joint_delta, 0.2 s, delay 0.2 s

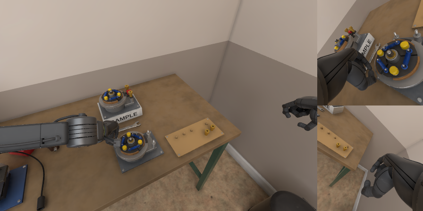R joints 123 101 -110 115 92 -66 -3, 421 -429 191, 0 0 -100, 95 31 0, 14, tips 14 21 90, 14 58 92, 6 37 62, -8 34 55, -18 33 50. L joints 85 56 -100 132 41 -70 78, 453 149 74, 0 0 -100, -99 14 0, 0, tips 15 -32 90, 16 -47 91, 5 -36 62, -8 -34 56, -18 -33 50. Torso joints 665. Base. Camera 135 -4 541, 73 -2 -68, -3 -100 0

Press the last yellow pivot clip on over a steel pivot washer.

R500500500500500500500499t500500500i500499500m500500500l500500500 L476484493489470502515500t500500500i500500500m500500500r500500500l500500500 B500500500
